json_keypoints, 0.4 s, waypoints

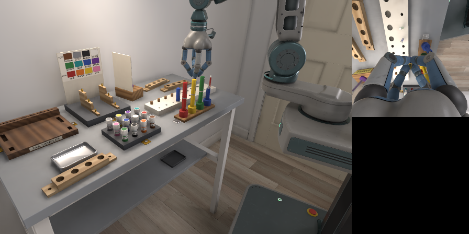R 526 44 133, -1 0 -100, -52 85 1, 6, tips 0 -13 156, 13 0 156, 0 13 157, -12 0 157. Base. Camera 173 850 408, 41 -77 -48, -87 -49 4
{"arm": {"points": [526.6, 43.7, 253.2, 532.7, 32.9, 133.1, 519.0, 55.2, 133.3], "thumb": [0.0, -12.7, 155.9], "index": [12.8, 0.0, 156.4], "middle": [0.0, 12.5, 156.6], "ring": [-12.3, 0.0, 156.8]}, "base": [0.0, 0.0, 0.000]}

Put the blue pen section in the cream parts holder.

{"arm": {"points": [544.7, 42.8, 188.8, 550.1, 34.5, 68.8, 539.6, 51.6, 68.8], "thumb": [0.0, -3.8, 151.7], "index": [-4.0, 0.0, 146.2], "middle": [1.0, -4.0, 146.9], "ring": [4.0, 0.0, 148.1]}}
